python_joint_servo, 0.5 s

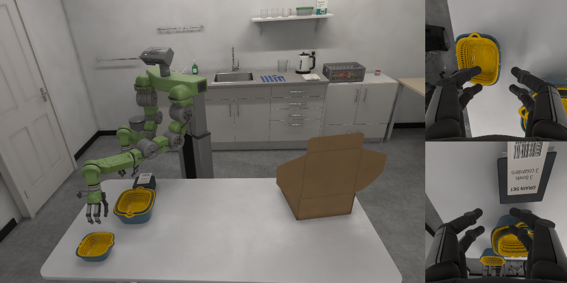R joints -36 -17 63 83 108 161 9, 414 39 166, 17 12 -98, -71 71 -4, 47, tips 18 -31 147, 18 31 147, -18 31 147, -18 -31 146. L joints 2 31 52 18 25 -109 76, 694 267 151, 19 18 -96, -69 -68 -26, 51, tips 19 34 147, 18 -34 146, -18 -34 146, -18 34 146. Torso joints 663. Base. Camera 926 1457 1102, -57 -67 -47, -74 67 -6
right.servo_j([-0.621, -0.303, 1.106, 1.456, 1.890, 2.812, 0.153])
right.gripper.move(0.047)
right.move_thumb(0.018, -0.031, 0.147)
right.move_index(0.018, 0.031, 0.147)
right.move_middle(-0.018, 0.031, 0.147)
right.move_ring(-0.018, -0.031, 0.146)
left.servo_j([0.040, 0.546, 0.910, 0.310, 0.434, -1.903, 1.334])
left.gripper.move(0.051)
left.move_thumb(0.019, 0.034, 0.147)
left.move_index(0.018, -0.034, 0.146)
left.move_middle(-0.018, -0.034, 0.146)
left.move_ring(-0.018, 0.034, 0.146)
torso.move(0.663)
base.move(0.000, 0.000, 0.000)

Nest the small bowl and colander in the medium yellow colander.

right.servo_j([-0.621, -0.296, 1.100, 1.455, 1.893, 2.808, 0.155])
right.move_index(0.018, 0.032, 0.147)
right.move_middle(-0.018, 0.032, 0.147)
left.servo_j([0.044, 0.557, 0.851, 0.314, 0.404, -1.840, 1.307])
left.gripper.move(0.042)
left.move_thumb(0.019, 0.029, 0.147)
left.move_index(0.018, -0.029, 0.147)
left.move_middle(-0.018, -0.030, 0.146)
left.move_ring(-0.018, 0.029, 0.146)
